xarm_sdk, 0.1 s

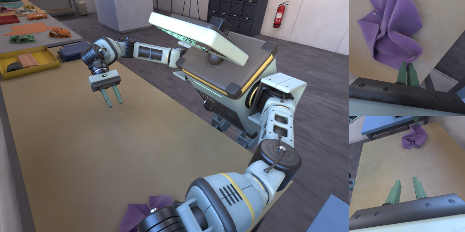R 546 -141 190, 1 74 -67, 100 -1 1, 32. L 693 367 72, 5 -17 -99, -26 95 -17, 5. Base. Camera 750 516 626, -48 -63 -61, -80 60 0
right.set_servo_cartesian([546.5, -140.5, 190.0, 179.6, -47.9, 89.5])
right.set_gripper_position(245)
left.set_servo_cartesian([692.6, 367.4, 72.4, -170.1, 0.1, -164.5])
left.set_gripper_position(37)
base.move(0.0, 0.0, 0.0)

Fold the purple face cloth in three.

right.set_servo_cartesian([546.6, -140.6, 189.9, 179.6, -47.9, 89.5])
left.set_servo_cartesian([692.1, 366.7, 74.3, -169.8, 0.1, -164.5])
left.set_gripper_position(21)
base.move(0.0, -0.1, 0.0)
